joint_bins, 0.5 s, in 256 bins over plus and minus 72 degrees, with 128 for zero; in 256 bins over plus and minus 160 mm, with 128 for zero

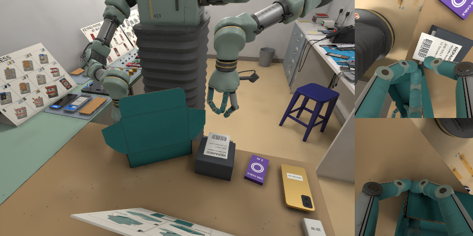R joints 47 14 -63 85 85 -118 -9, 492 -57 28, 3 0 -100, -28 96 -1, 3, tips 0 -13 144, 2 -1 142, -11 8 144. L joints 98 55 -116 113 110 -83 -50, 440 299 177, 0 0 -100, 67 74 0, 10, tips 0 26 145, 5 1 145, -8 0 145. Torso joints 485. Base. Camera 984 330 555, -75 -26 -61, -29 95 -4

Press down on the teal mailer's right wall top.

128 128 128 128 128 128 128 0 128 131 126 124 126 125 132 125 126 128 128 128 128 128 128 128 9 128 127 127 129 129 127 127 129 128 128 128 128 128
